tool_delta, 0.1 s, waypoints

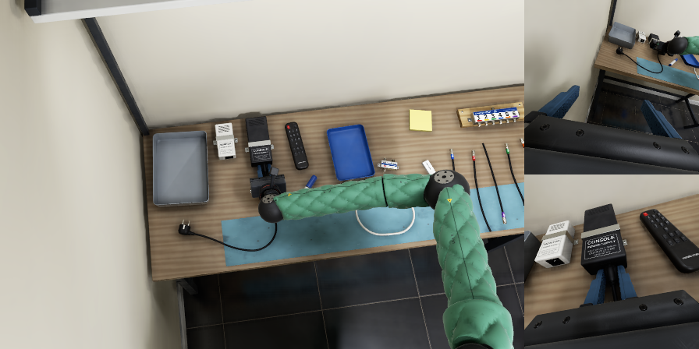R 22 1678 593, -11 57 81, 99 0 13, 22. L -211 1509 -43, -9 54 84, 99 -4 14, 110. Camera 1696, 1 95 32, 100 -1 0

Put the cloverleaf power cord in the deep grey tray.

R495501500500500500478 L500500501500500500500
